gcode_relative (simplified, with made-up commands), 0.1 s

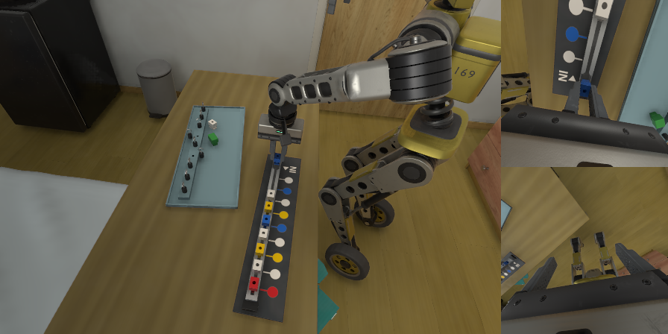R 341 -16 300, 0 0 -100, 0 -100 0, 110. L 251 456 53, 0 0 -100, 91 41 0, 17. Base. Camera -30 984 641, 39 -56 -73, -81 -59 1

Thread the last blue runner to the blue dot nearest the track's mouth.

T2 G91 G1 X0.1 Y0.0 Z-1.1 A0.0 B0.0 C0.0 S0.0
